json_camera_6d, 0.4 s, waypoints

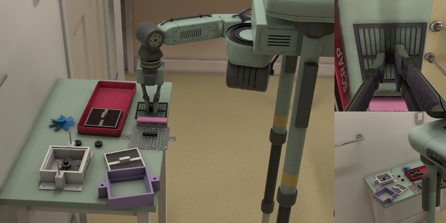R -51 -20 1749, 0 84 54, 100 4 -7, 13. Base. Camera 1690, 0 -84 -54
{"arm": {"position": [-0.051, -0.020, 1.749], "rotation": [0.078, -0.542, 0.837, 0.997, 0.040, -0.067], "gripper": 0.013}, "base": [0.000, 0.000, 0.000]}

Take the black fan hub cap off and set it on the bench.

{"arm": {"position": [-0.051, -0.020, 1.749], "rotation": [0.074, -0.541, 0.838, 0.997, 0.039, -0.063], "gripper": 0.024}, "base": [0.000, 0.000, 0.000]}
